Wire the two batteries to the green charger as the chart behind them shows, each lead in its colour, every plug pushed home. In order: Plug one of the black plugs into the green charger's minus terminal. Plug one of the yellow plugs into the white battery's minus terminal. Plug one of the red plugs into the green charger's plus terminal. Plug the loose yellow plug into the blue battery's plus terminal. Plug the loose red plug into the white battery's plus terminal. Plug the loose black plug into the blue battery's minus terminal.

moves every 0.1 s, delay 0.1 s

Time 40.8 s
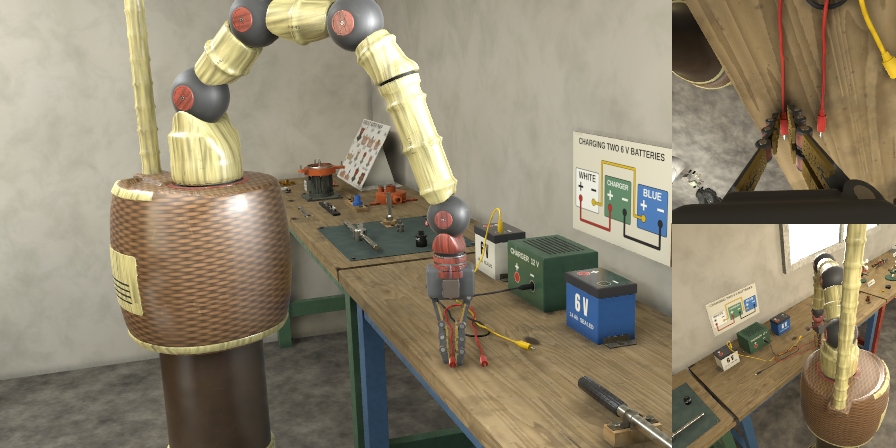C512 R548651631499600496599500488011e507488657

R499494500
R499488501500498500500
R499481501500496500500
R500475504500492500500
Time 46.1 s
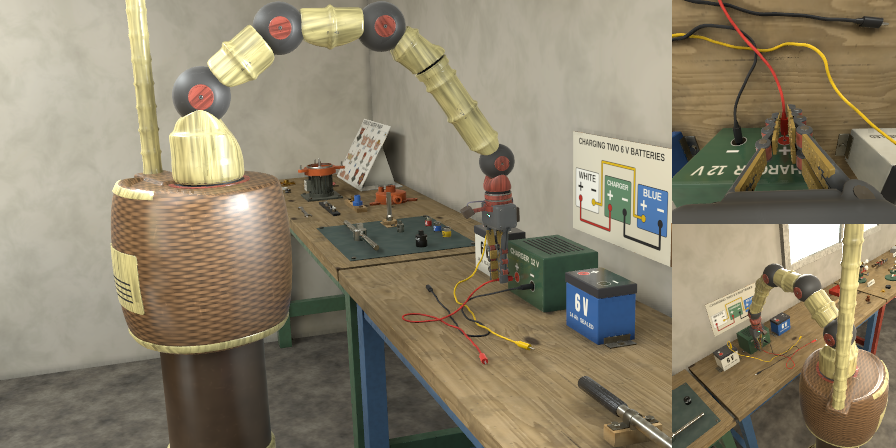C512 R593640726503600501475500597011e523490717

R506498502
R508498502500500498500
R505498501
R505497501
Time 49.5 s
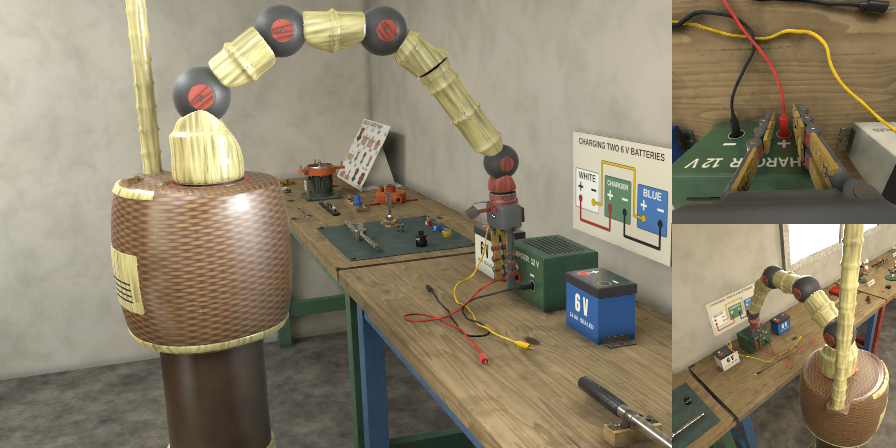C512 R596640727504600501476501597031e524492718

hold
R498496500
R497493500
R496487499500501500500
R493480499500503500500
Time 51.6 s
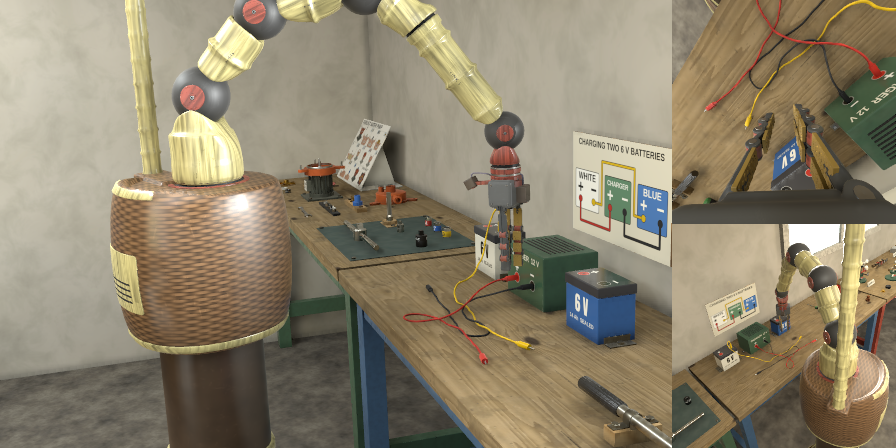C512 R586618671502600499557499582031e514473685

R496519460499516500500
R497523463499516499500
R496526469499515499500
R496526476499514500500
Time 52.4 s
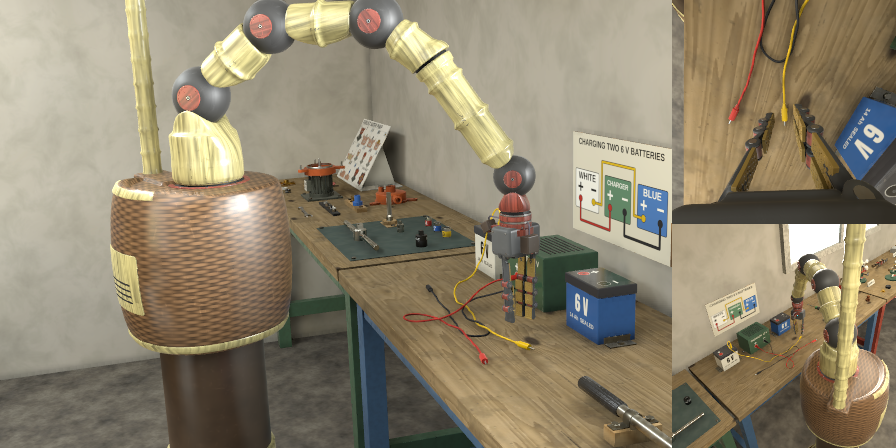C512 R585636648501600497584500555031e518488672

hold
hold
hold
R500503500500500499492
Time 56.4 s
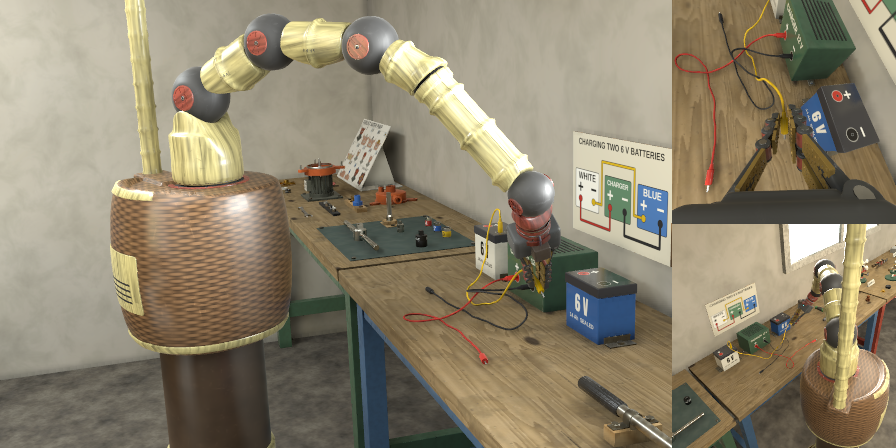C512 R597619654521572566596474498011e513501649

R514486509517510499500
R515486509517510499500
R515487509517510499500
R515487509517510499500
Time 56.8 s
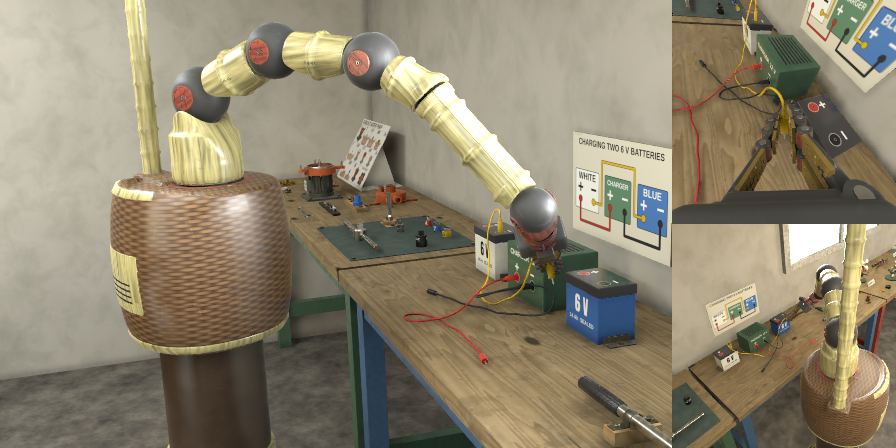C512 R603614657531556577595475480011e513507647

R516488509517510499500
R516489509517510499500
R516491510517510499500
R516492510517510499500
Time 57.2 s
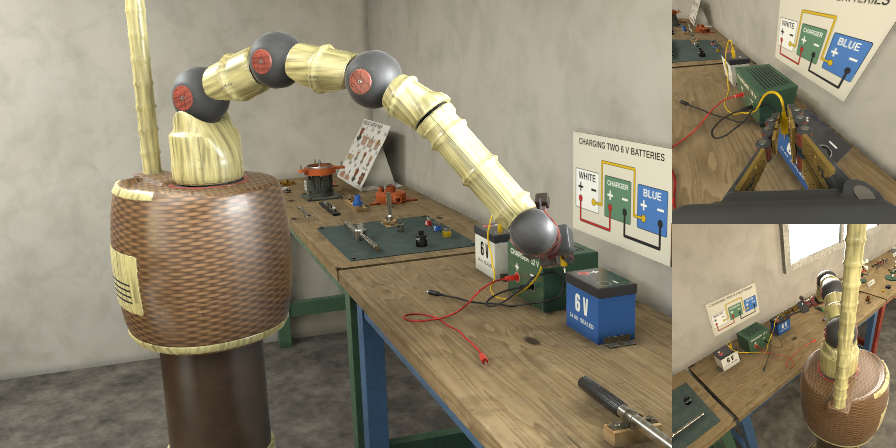C512 R611610661543535583590482461011e514515646

R517493510517510499500
R516496510517510499500
R514499510515509499500
R511501508513508499500
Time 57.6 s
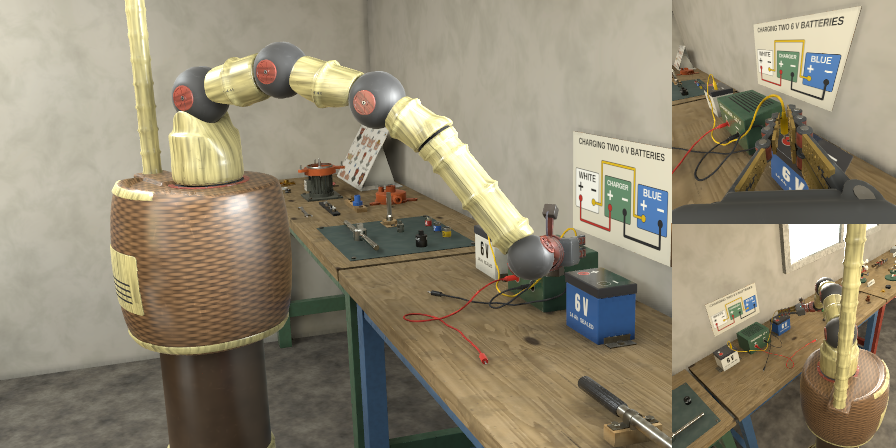C512 R619608665555514583584493446011e515525647

R507501506510506499500
R503500504506504500500
R500499502
hold
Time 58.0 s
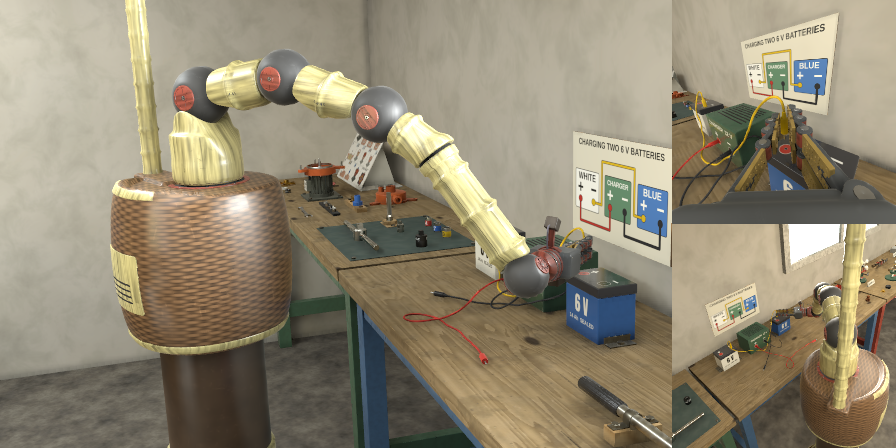C512 R623609667561504579579500439011e516532649

hold
hold
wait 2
R499499500500500499500
R499501500
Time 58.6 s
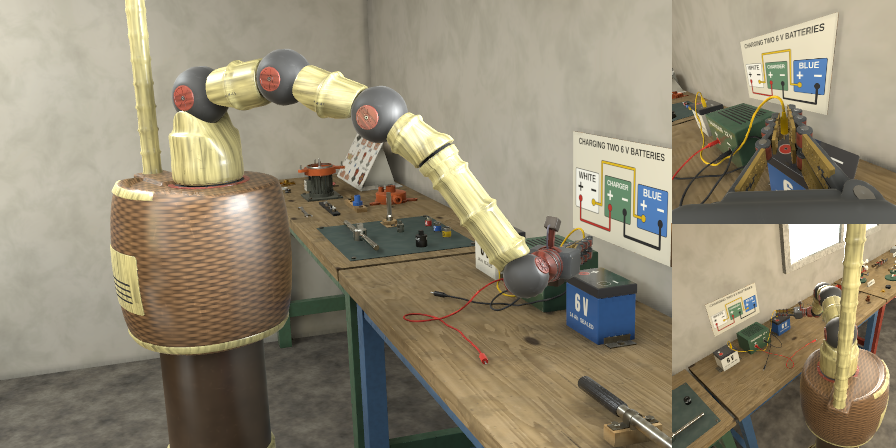C512 R623609667561504579579500439011e516532649

R498502500
R498502500
R498502500
R498502501500500499500
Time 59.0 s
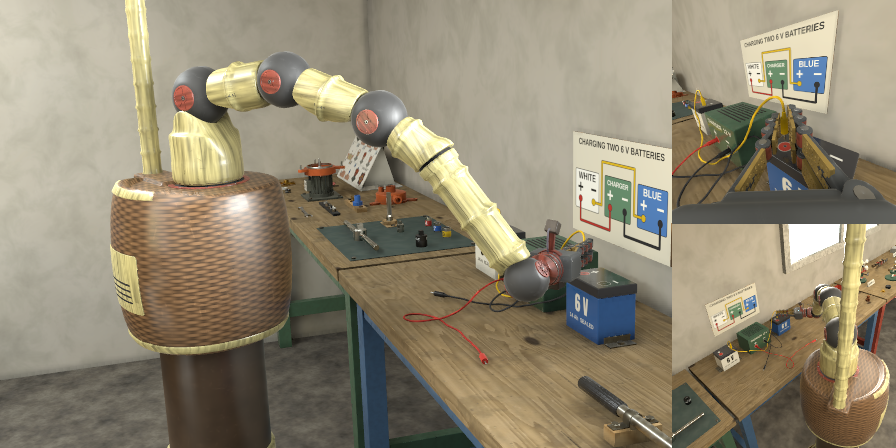C512 R623611667561503579579499439011e516535649

R498502501
R498502501
R498503500
R498503500
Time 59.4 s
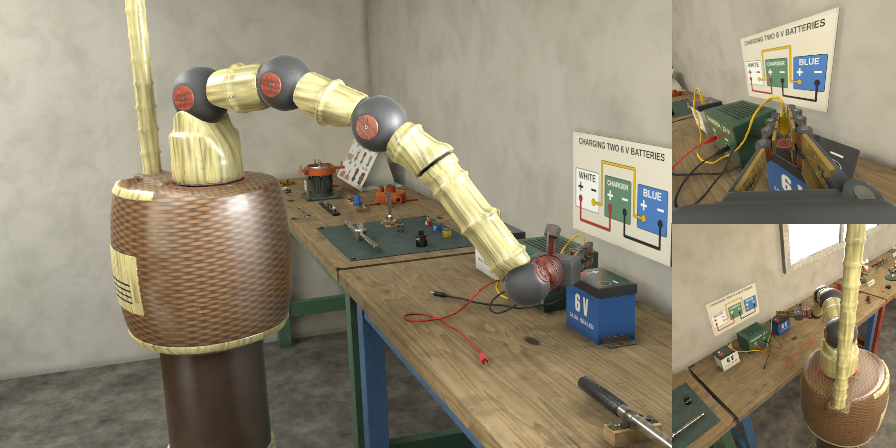C512 R623613667561503579579498439011e516538649

R498503501
R499503501
R498503501
R498504501
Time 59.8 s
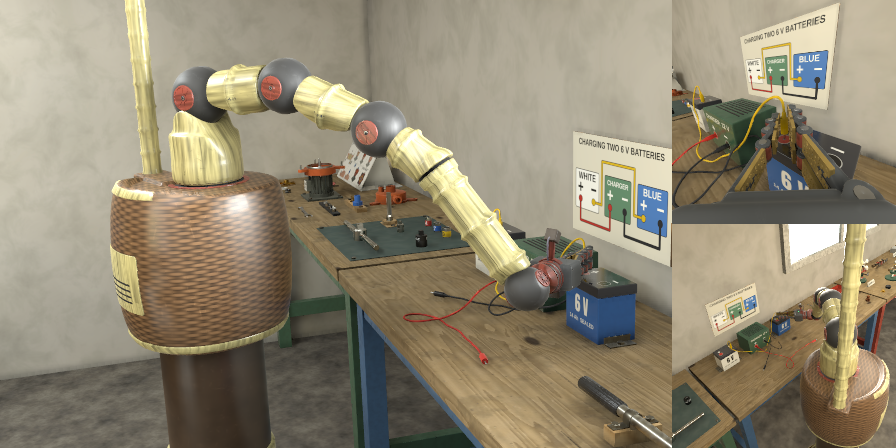C512 R623615667561503580580498439011e515540650

R498505501
R498506500499500501500
R498506500
R498506500
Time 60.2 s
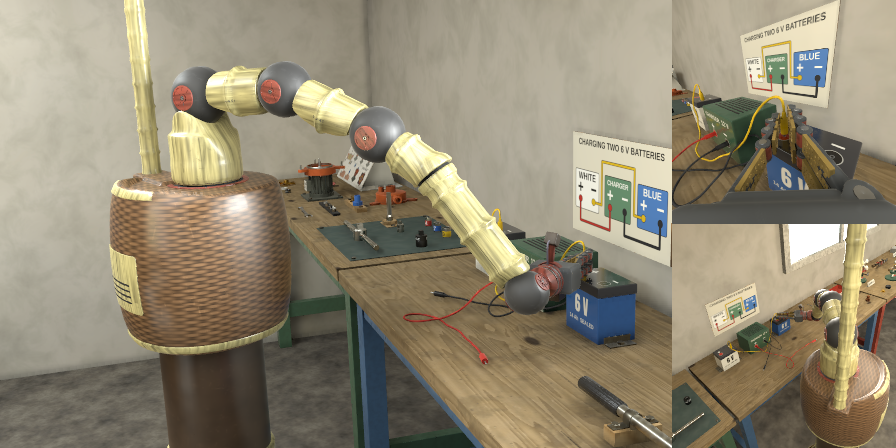C512 R623617667560502580580498440011e515542650

R498507500498501502500
R498509500
R497510500
R497512500498501502500
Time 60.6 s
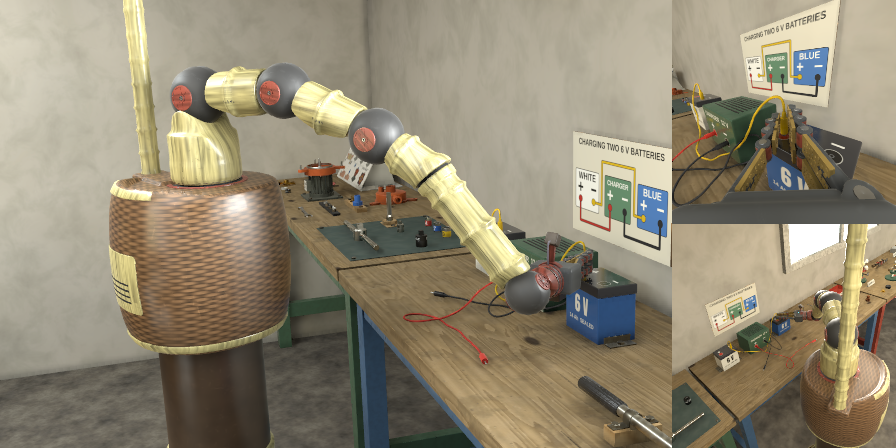C512 R623617666560503580580498440011e515543650

R497513500497501503500
R497514500
R497512500497500502500
R497511499
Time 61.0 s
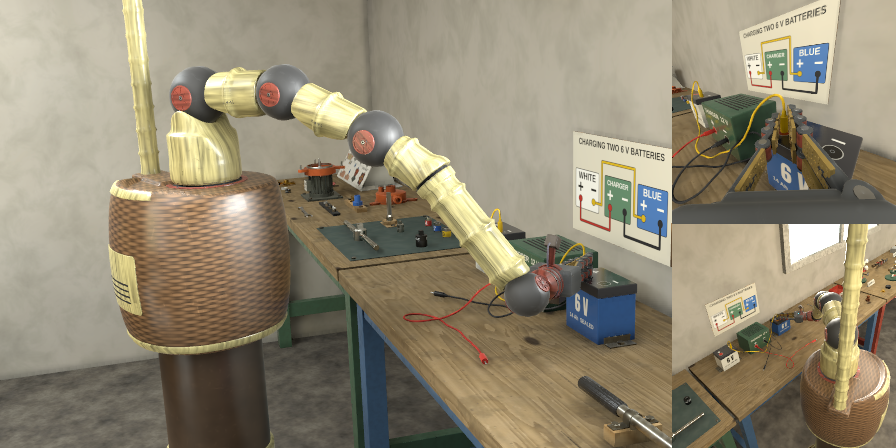C512 R623619666561504580580498440012e515545650

R497513499497501503500
R499498500500500500500
hold
hold
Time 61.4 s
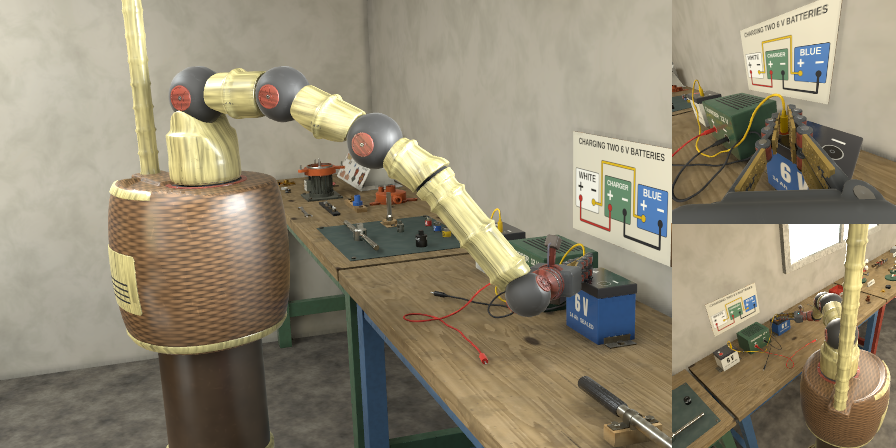C512 R623619666560504580580498440011e515546650

hold
hold
hold
hold
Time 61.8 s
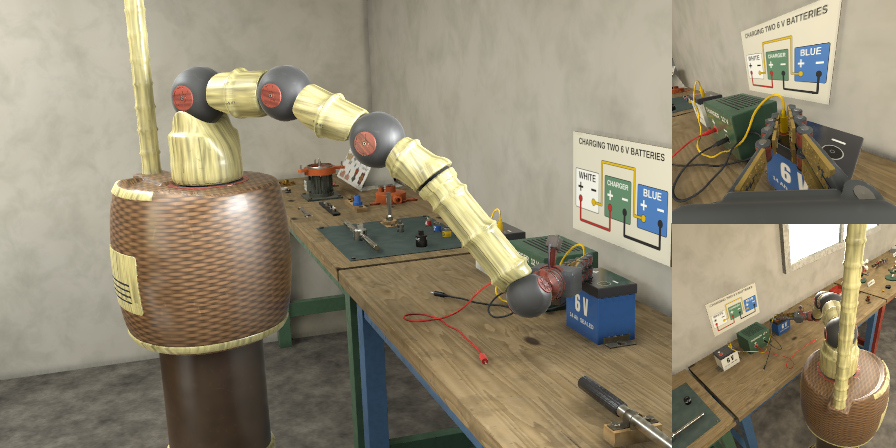C512 R623619666560504580580498440011e515545650

R499497500
R499496500
hold
hold
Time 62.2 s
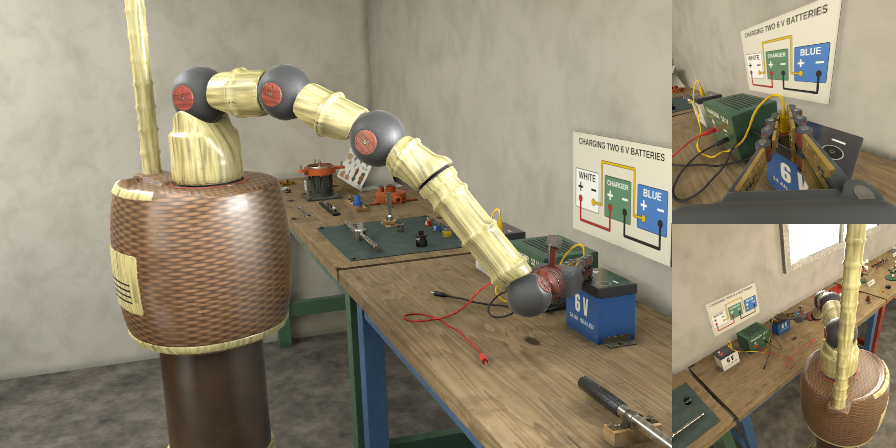C512 R623619666560504580580498440011e515544650

hold
R499496500500500499519
hold
hold
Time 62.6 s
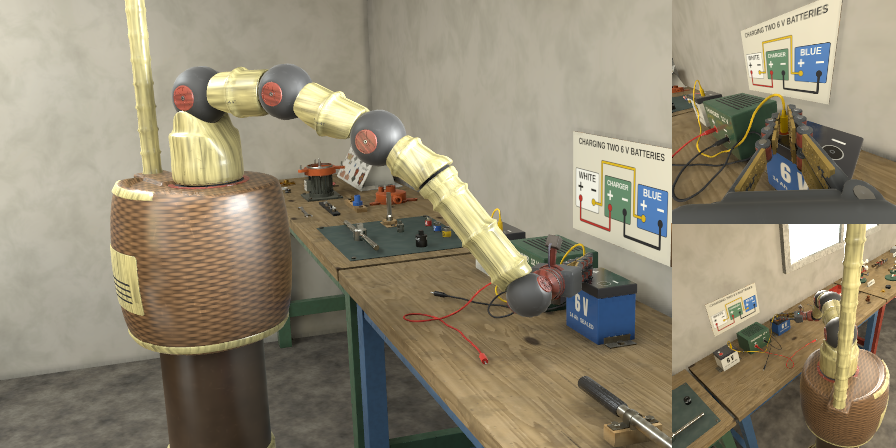C512 R623619666559504580580498441011e515544650

hold
hold
hold
hold
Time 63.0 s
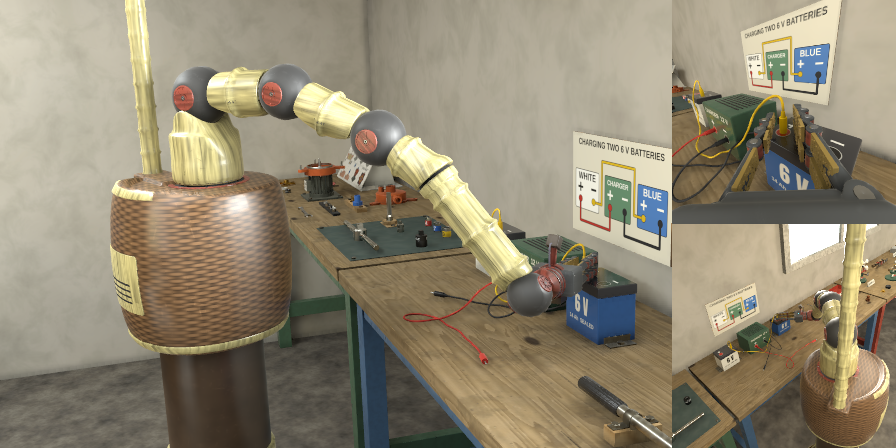C512 R623618666560504580580498440031e515544650

hold
R497497499
R495496496
R491495490
R486494485499500500500
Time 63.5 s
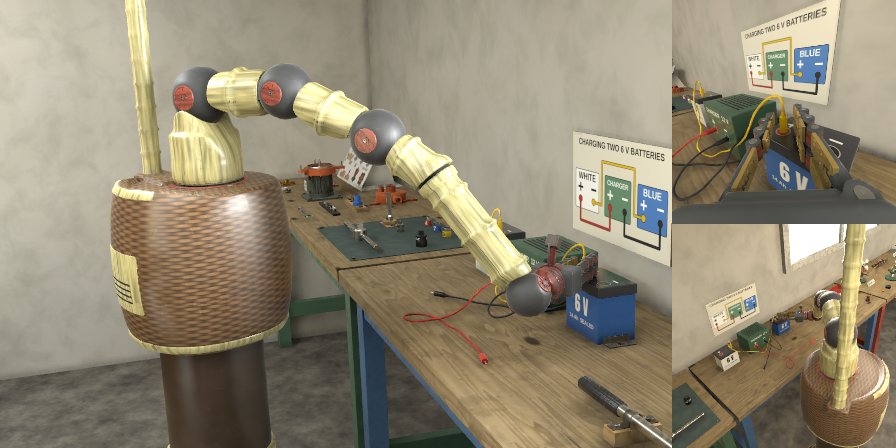C512 R621618664560504580580498440031e514543648

R482491480497499501500
R481487477494498502500
R482482479490497503500
R484478482487495504500
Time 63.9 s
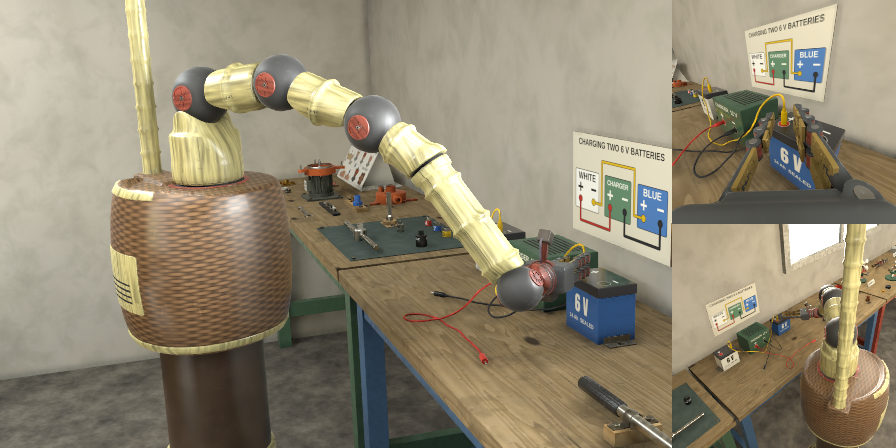C512 R615615656559510580581496442031e512536644

R485474486485494505500
R484473488484494506500
R482474490483494505500
R480476491483494505500
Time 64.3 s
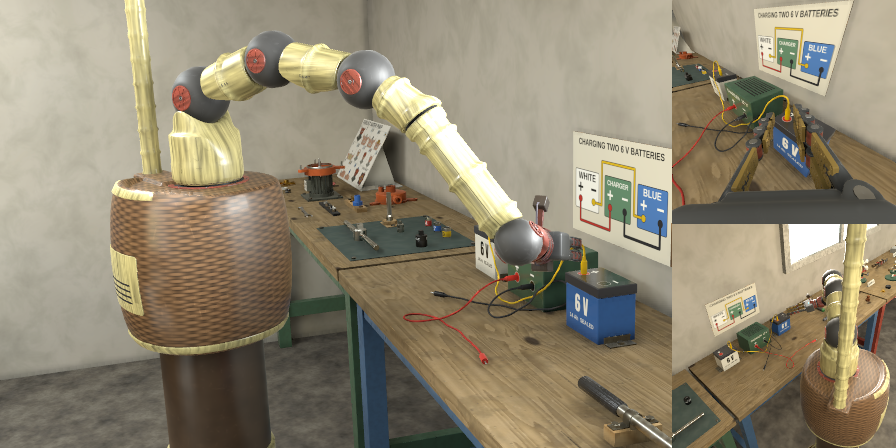C512 R608605650551532580585490449031e510515640

R476481491484494506500
R472487491484493506500
R470493491483493506500
R469498491483494506500
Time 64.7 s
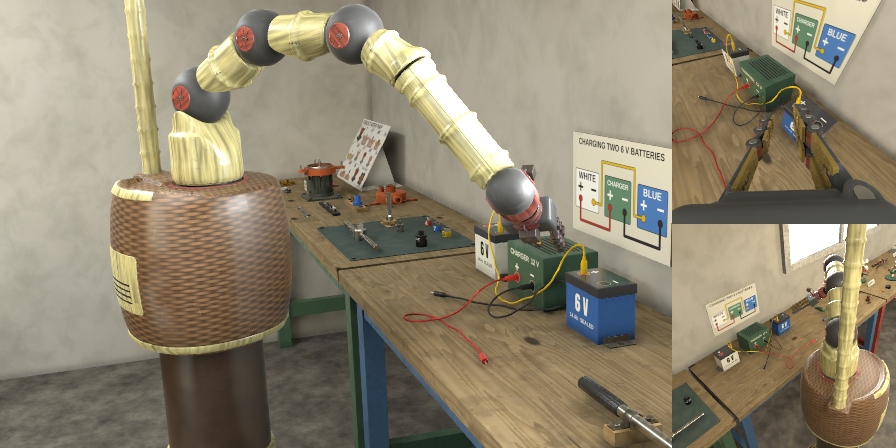C512 R598599646542554573590486459031e506494642

R469503491484494505500
R469508491484494505500
R470511491483494506500
R471514492483494506500
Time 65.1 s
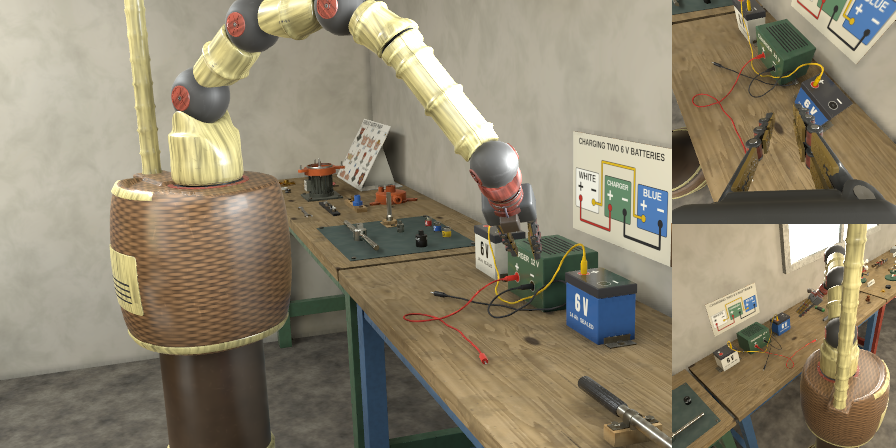C512 R585601641532573561594484470031e502480645

R473516493483494506500
R474519494484494506500
R476522494484494506500
R479523494483494506500
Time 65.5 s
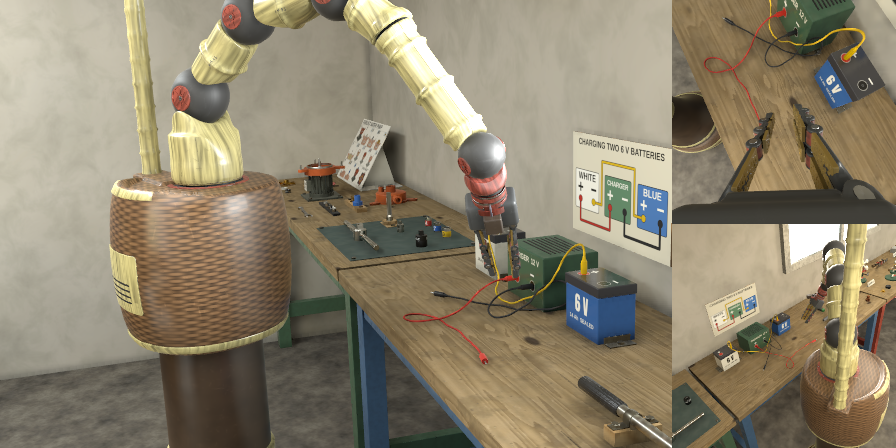C512 R573611638519589541598487482031e500473650

R482525494483494505500
R483527496483494505500
R486528496483495506500
R490529497483495506500
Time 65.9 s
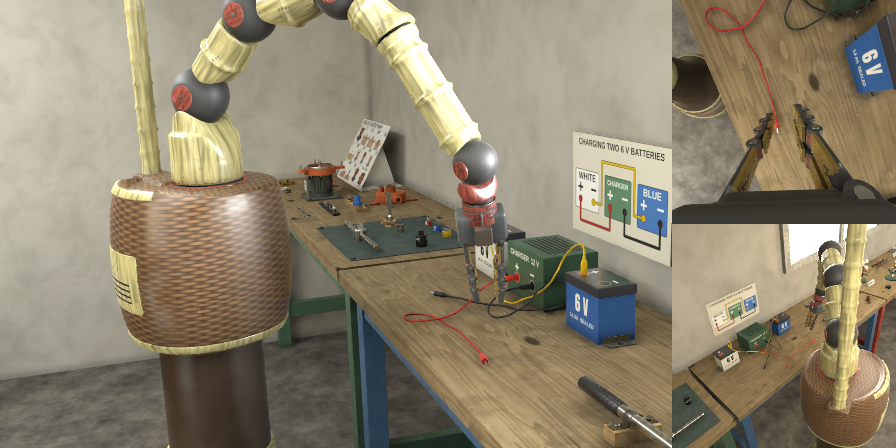C512 R566622636510597523599492492031e502473654

R492528497484495505500
R494525499486495504500
R497519500489496503500
R498512500492497502500
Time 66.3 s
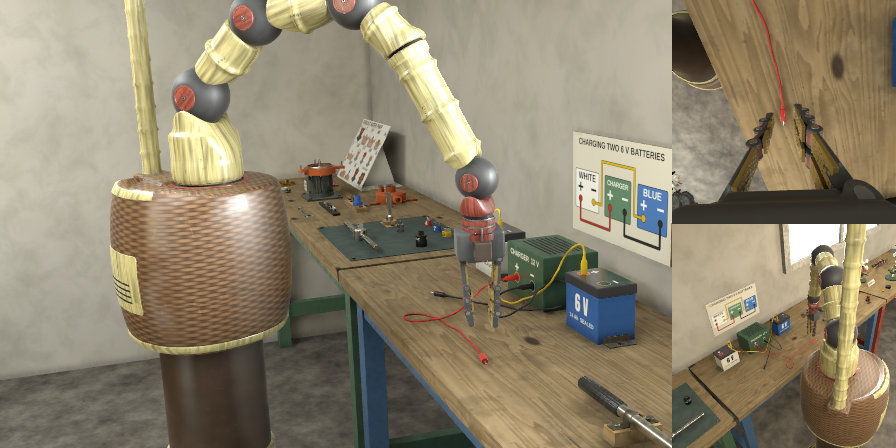C512 R564634635502600502600498500031e508478660

R498506500
R499501500498500500500
hold
hold
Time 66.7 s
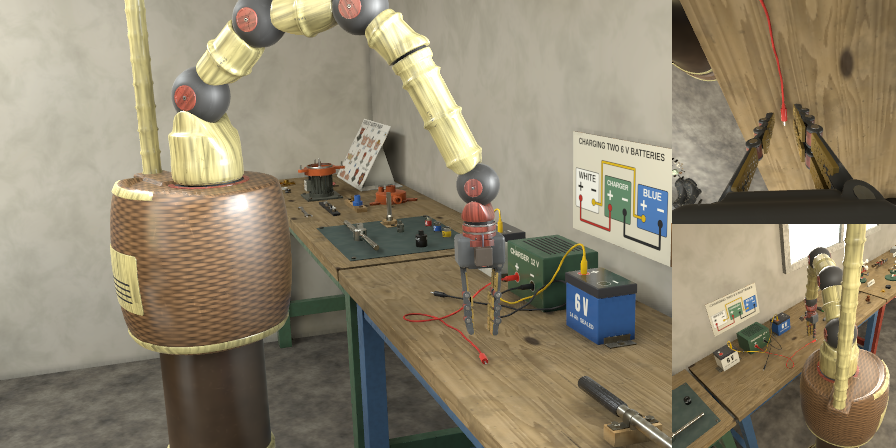C512 R564637634500600497600500501031e510481662

hold
R498501500500500500492
R498506499
R498513499
R499518499
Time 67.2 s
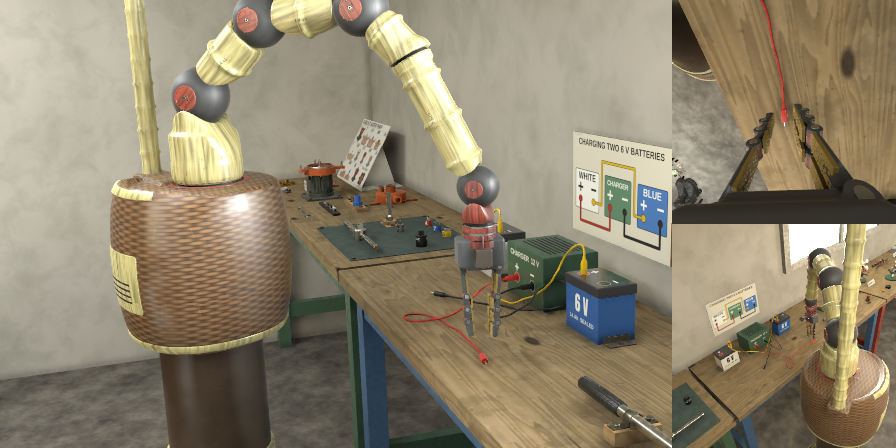C512 R564638634500600497600500501031e510482662

R499520499
R498518499
R498514500
R498509500
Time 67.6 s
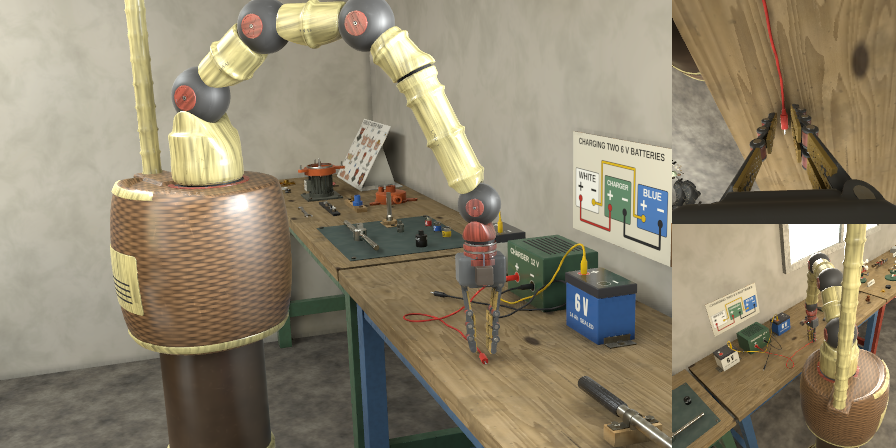C512 R564647634500600497600500501023e513489660

R499504500
R499501500
hold
hold
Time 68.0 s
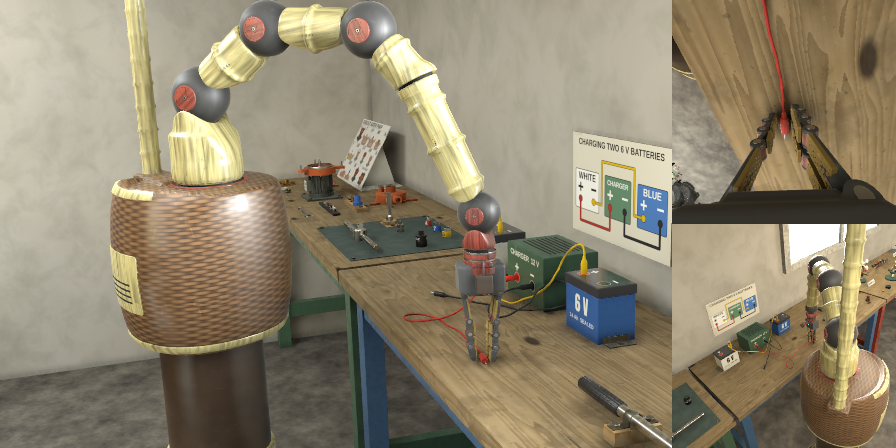C512 R563650634500600497600500501023e513492660

R499499501500500500477
hold
hold
hold
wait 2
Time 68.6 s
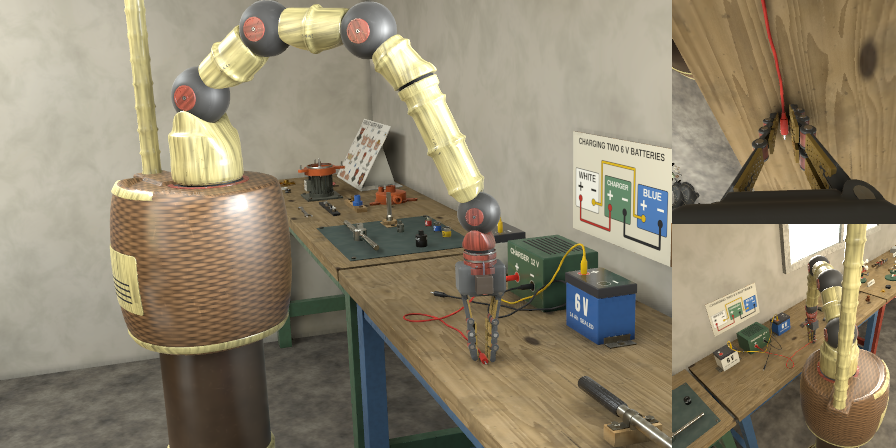C512 R564651634500600497600500501015e513492660

hold
hold
R499497500
R499495500
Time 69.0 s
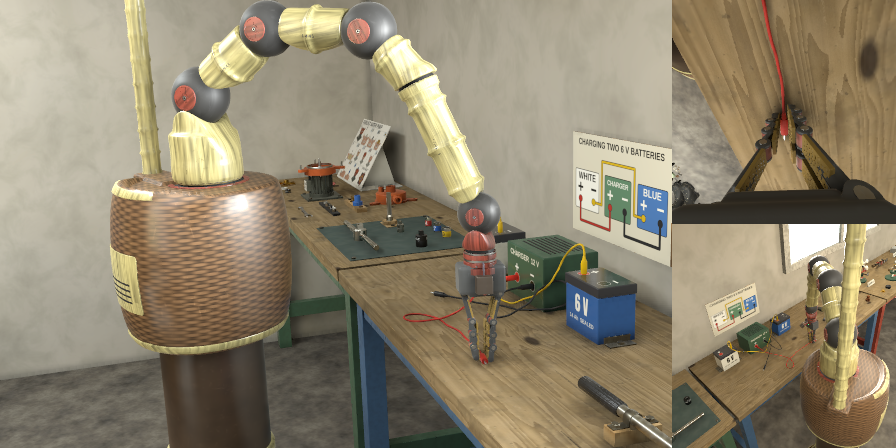C512 R564651634500600497600500501011e514492660

R499492500
R499485503499497501500
R498479506499494502500
R499471511499491503500
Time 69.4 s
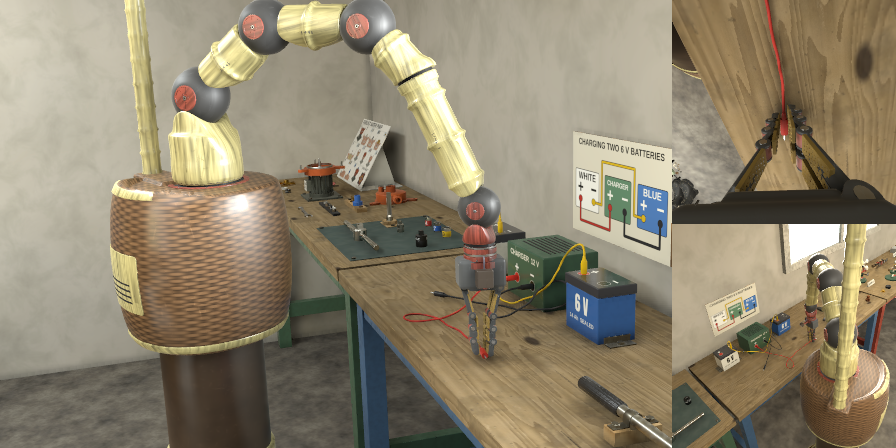C512 R564647634499600496600501504011e513490661

R499468515499488504500
R500465519499485505500
R499465522499483506500
R499466524498482507500
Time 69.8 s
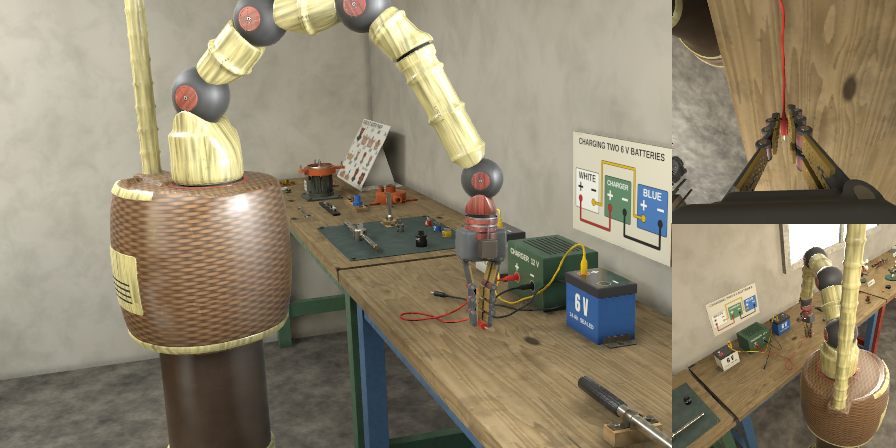C512 R564631643494600493596508527011e512477670

R499467526498482507500
R498468528498483507500
R499468528498483507500
R498469528498483507500
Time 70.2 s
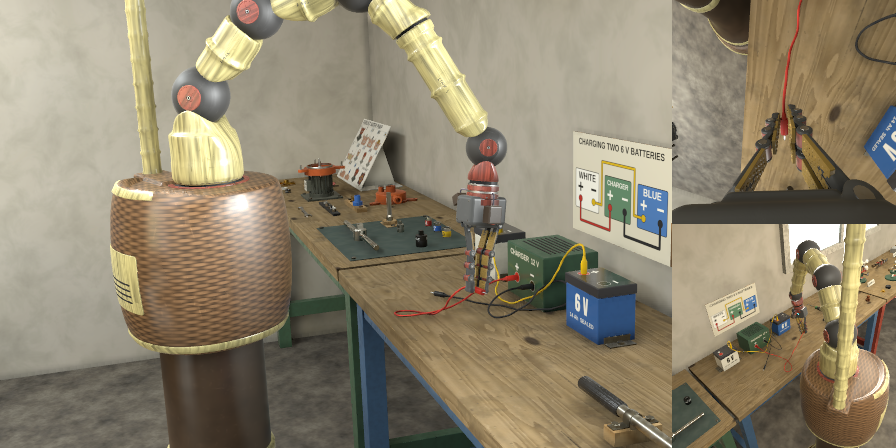C512 R564620653487598487586517548011e511470678

R499470528498483506500
R499471529498483506500
R498471530498483507500
R498471531498483507500
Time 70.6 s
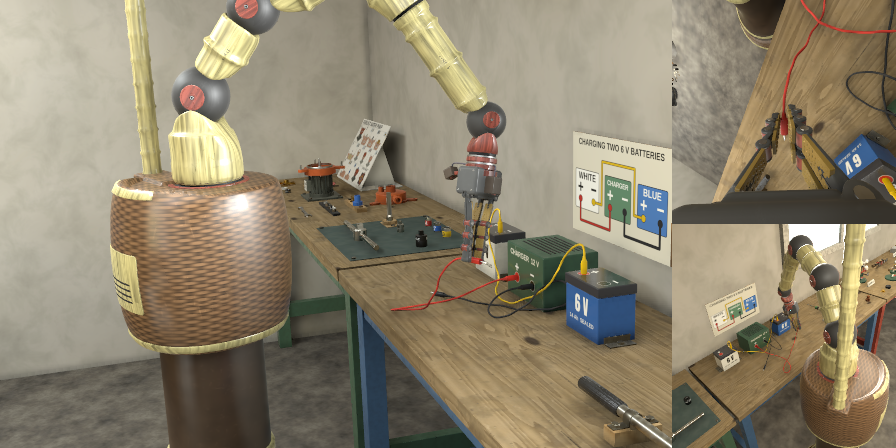C512 R564607666483596480569527567011e509461689

R499472531497483507500
R499473531497483507500
R499472531497484507500
R498473531497484506500
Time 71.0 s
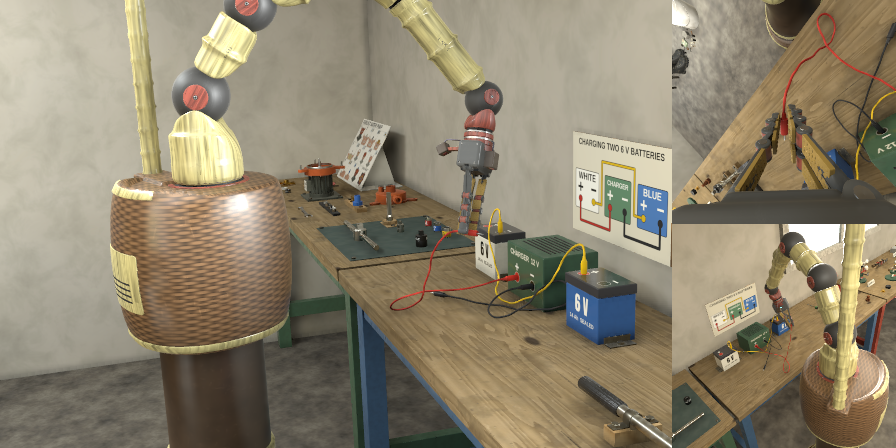C512 R564594681479593469543537582011e506454703

R498474531497484506500
R498473532496483507500
R499474533496483507500
R498475534496484507500
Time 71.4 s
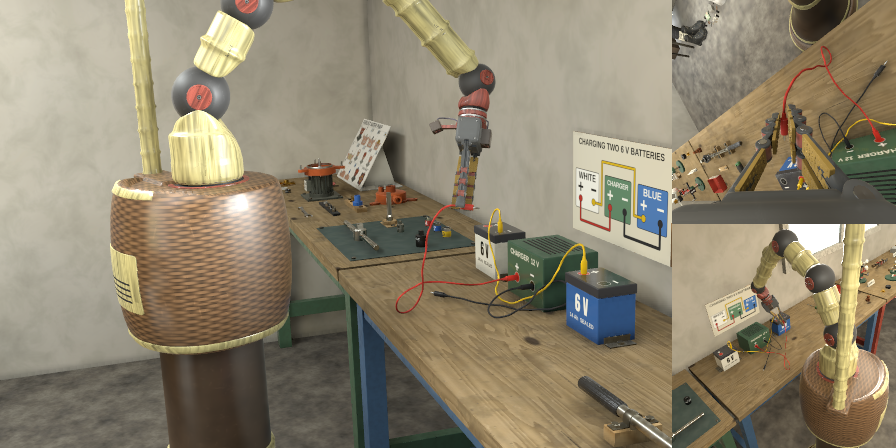C512 R564583695480589459517545588011e502450714

R498475534496484507500
R499474534496483507500
R499475534495483506500
R498476535495484506500
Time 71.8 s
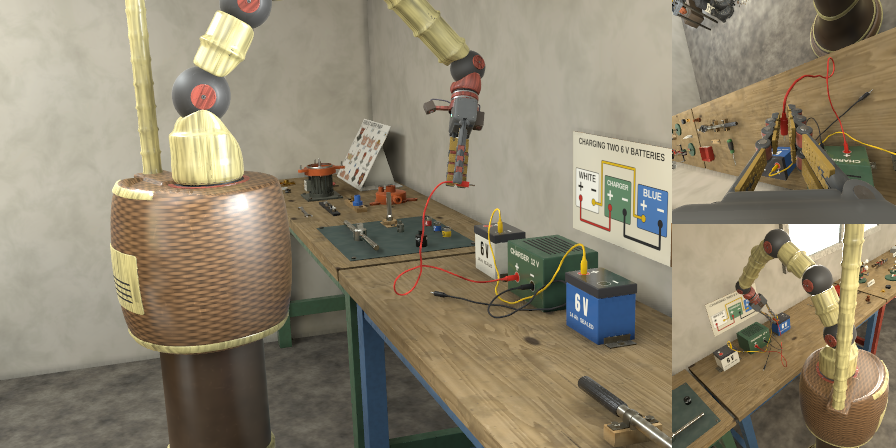C512 R564574708482584449493550586011e499448722

R498476536495484506500
R499476536495484507500
R499477536494484507500
R499478536494484506500
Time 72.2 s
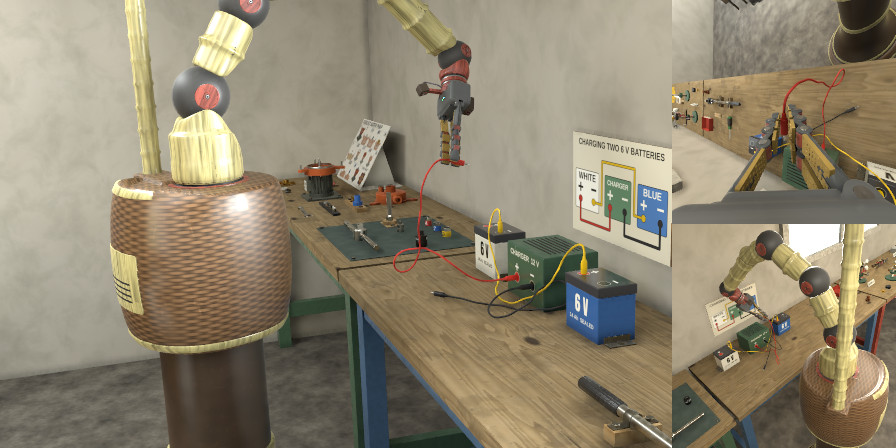C512 R564564724488579439468555577011e495446733

R499478536494484506500
R499478536494484506500
R499479536494484506500
R499480537494484505500
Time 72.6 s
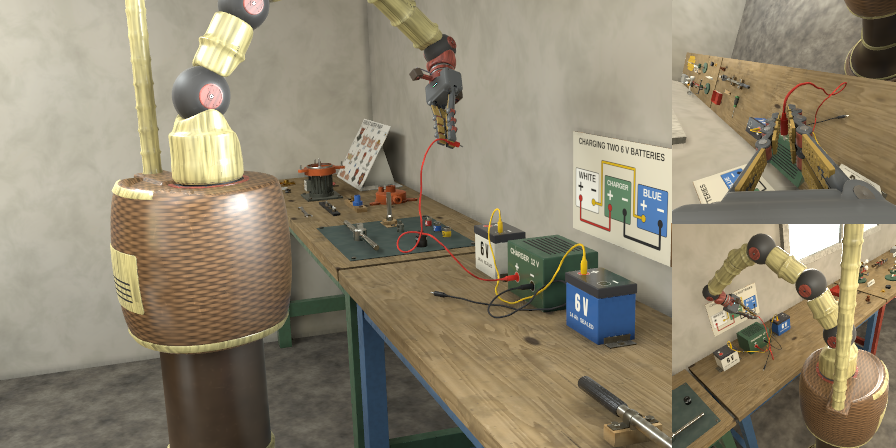C512 R564555741497572430446557561011e491446743

R500480538493484505500
R500481538493484505500
R500482538492484505500
R501482538492484505500
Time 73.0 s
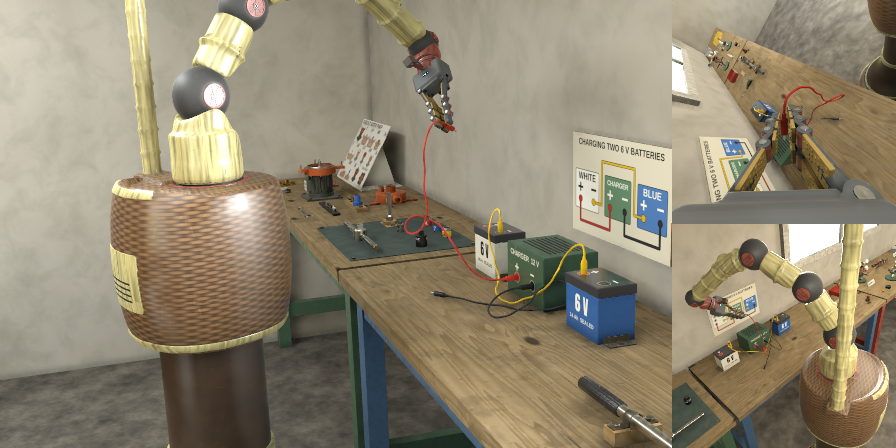C512 R564546760512563423427558537011e486448756

R501483539492484505500
R501484539492484505500
R501485539492484504500
R502487540492484504500
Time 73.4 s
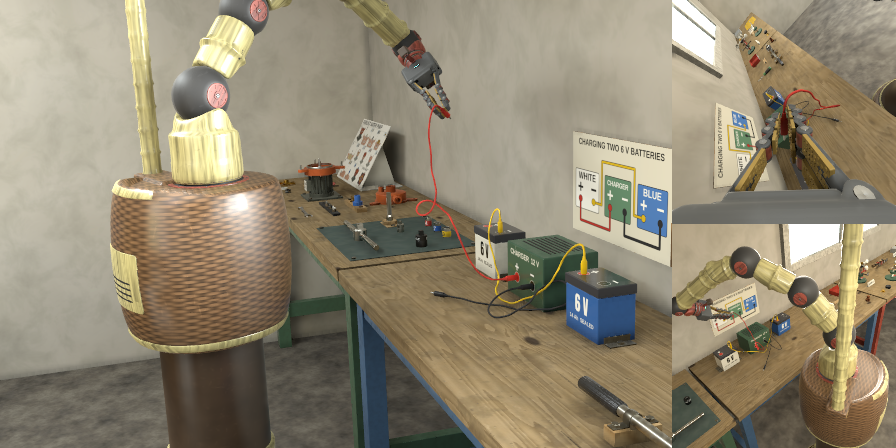C512 R565540776524556421418555514011e483451764

R502490540492484504500
R503492541491484503500
R505496541491484503500
R506503540491484503500
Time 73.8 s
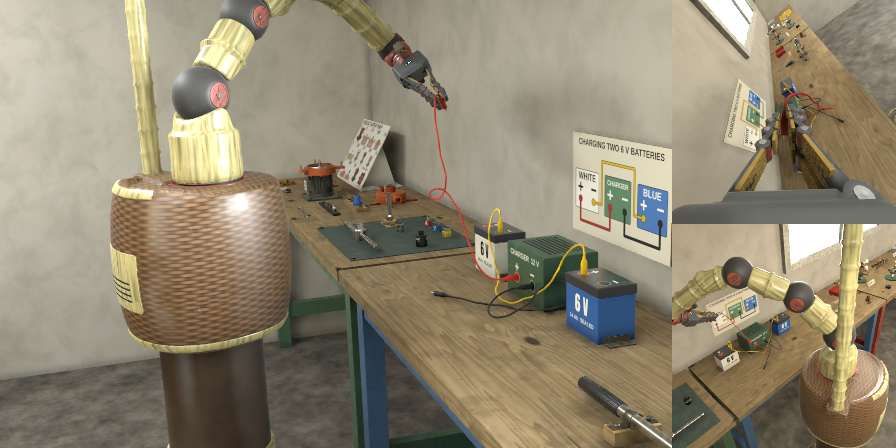C512 R567537798542546422414549484011e479459776

R508509537491484502500
R510518530490484502500
R512525523490484502500
R514532513490484501500
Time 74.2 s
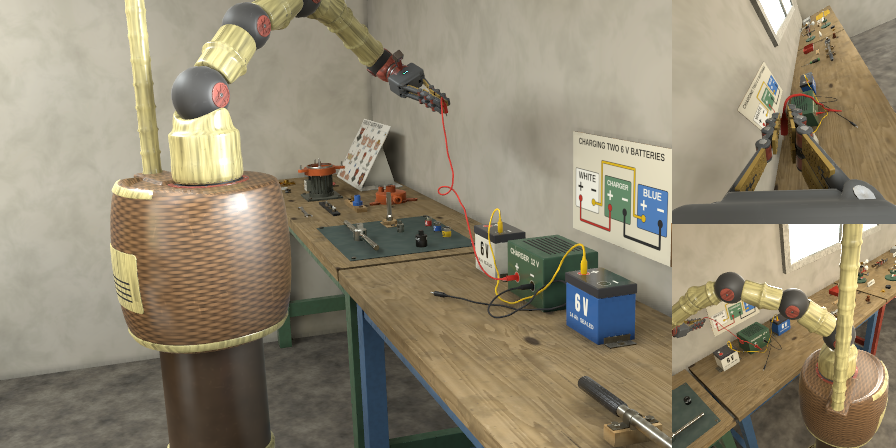C512 R570543811555538426418542461011e478467783

R514536505491483501500
R514540496491483501500
R514541490490484501500
R514542485490485500500
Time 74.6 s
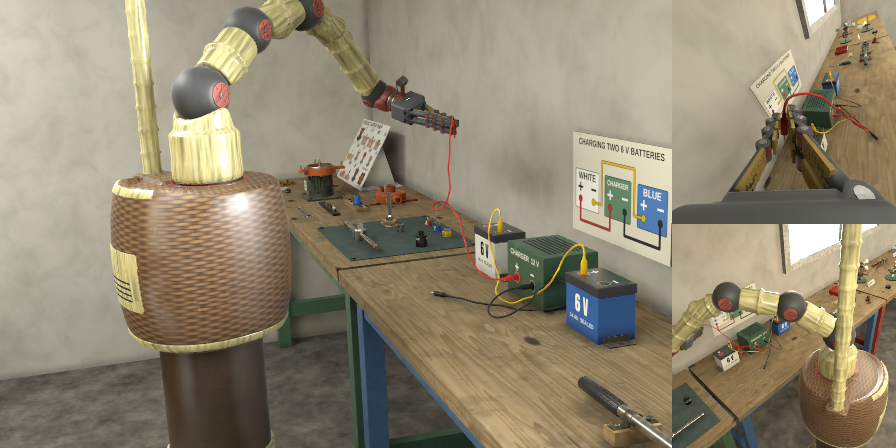C512 R577559814572529436430533437011e479475787

R513542482490484500500
R513542480490484500500
R513541478490485499500
R513541477490485499500
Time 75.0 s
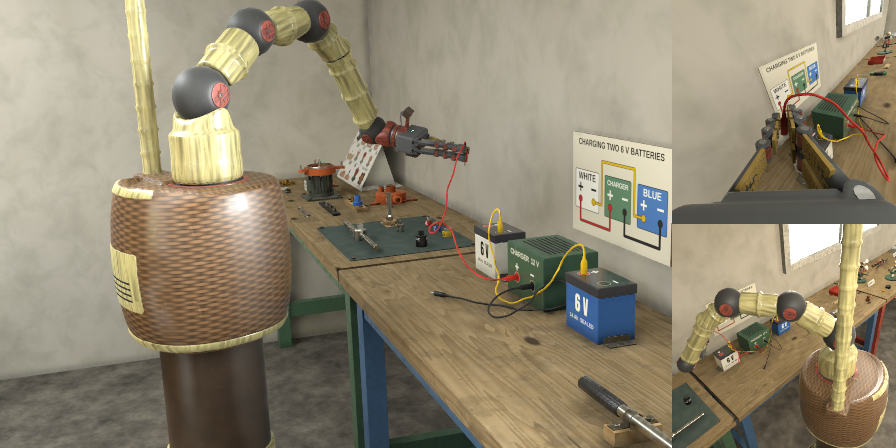C512 R583577807585519450447522418011e482483787

R513542476490484498500
R512542476491484498500
R512541477491485497500
R511538479491486497500
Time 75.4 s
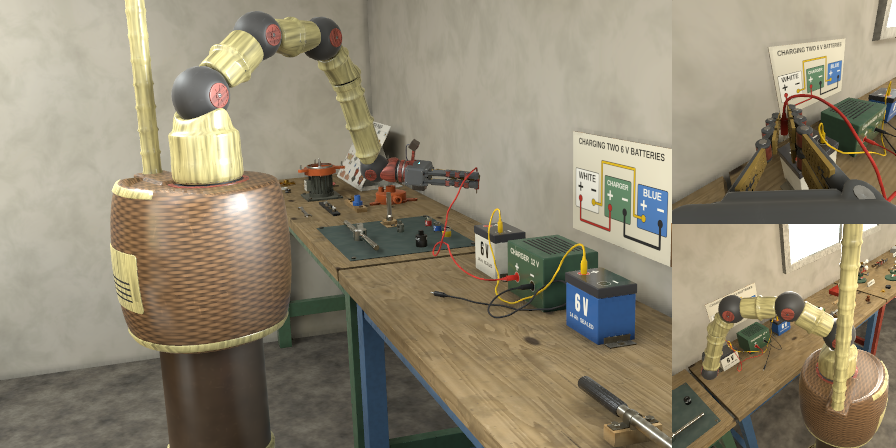C512 R589595799594509469468510406011e489495783

R509533482492488498500
R506523486495492499500
R503514490497495499500
R501506494
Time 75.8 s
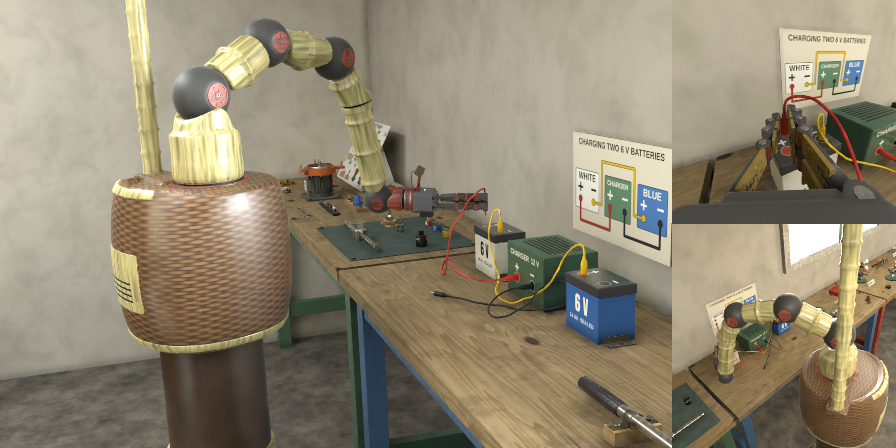C512 R593608793598504482482500402011e496507779

R500501497500499500500
hold
hold
hold
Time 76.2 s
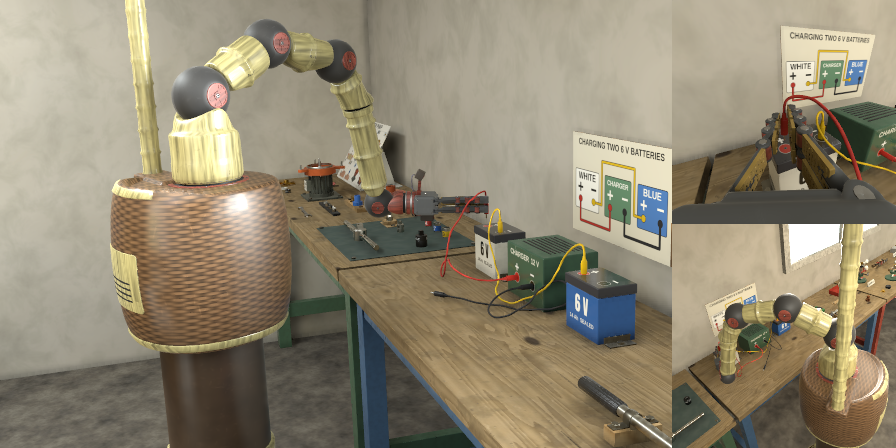C512 R593609793599503484484500401011e498509778

hold
R500498497
R501498496
hold
hold
